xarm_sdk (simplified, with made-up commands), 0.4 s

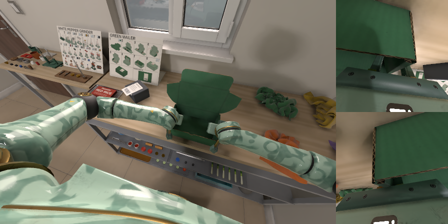R 493 -128 29, 58 -1 -81, 2 100 0, 9. L 496 110 41, 62 6 -79, -1 100 7, 42. Base. Head 17 52. Camera 122 22 565, 59 18 -78, 29 -96 0
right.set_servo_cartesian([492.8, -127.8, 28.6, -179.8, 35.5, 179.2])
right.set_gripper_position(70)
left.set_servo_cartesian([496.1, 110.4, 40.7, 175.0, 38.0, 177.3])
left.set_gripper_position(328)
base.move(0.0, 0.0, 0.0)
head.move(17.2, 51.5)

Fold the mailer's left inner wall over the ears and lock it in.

right.set_servo_cartesian([493.6, -127.8, 24.0, -179.7, 37.2, 179.5])
right.set_gripper_position(0)
left.set_servo_cartesian([497.3, 112.0, 39.2, 174.6, 37.7, 177.2])
left.set_gripper_position(84)
base.move(0.0, 0.1, 0.0)
head.move(17.0, 51.5)
